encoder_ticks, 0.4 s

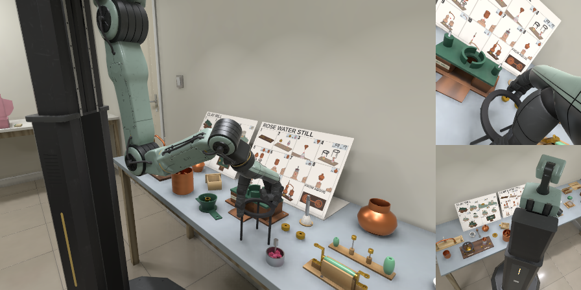R joints 31 0 116 34 -99 -57, 476 -99 110, 0 0 -100, 80 60 0, 102, tips 20 -2 148, 30 121 150, 8 115 150, -13 48 79. Torso joints 674. Base. Camera 428 -776 486, -9 96 -27, 100 9 -1
2404,2049,3371,2438,925,1399,102,20,-2,148,30,121,150,8,115,150,-13,48,79,674,0,0,2048

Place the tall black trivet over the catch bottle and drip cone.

2402,2051,3377,2438,919,1405,82,21,26,151,30,106,153,8,102,150,-13,48,74,674,0,0,2048
